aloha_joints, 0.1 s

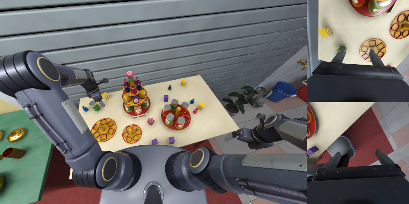R joints 32 -9 -24 129 -21 44 -24, 177 -439 220, 0 0 -100, -32 -95 0, 110. L joints -2 32 -26 96 -7 48 -76, 461 354 183, 0 0 -100, -87 -50 0, 74. Torso joints 573. Base. Head 0 56. Camera 43 0 795, 56 0 -83, 0 -100 0
[-0.035, 0.552, -0.458, 1.683, -0.120, 0.836, -1.321, 0.67, 0.557, -0.153, -0.422, 2.248, -0.365, 0.767, -0.424, 1.00, 0.573, 0.000, 0.000, 0.000, 0.000, 0.979]

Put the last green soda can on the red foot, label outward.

[0.099, 0.617, -0.430, 1.541, -0.090, 0.875, -1.434, 0.67, 0.557, -0.153, -0.421, 2.248, -0.367, 0.767, -0.422, 1.00, 0.573, 0.000, 0.000, -0.001, -0.001, 0.978]
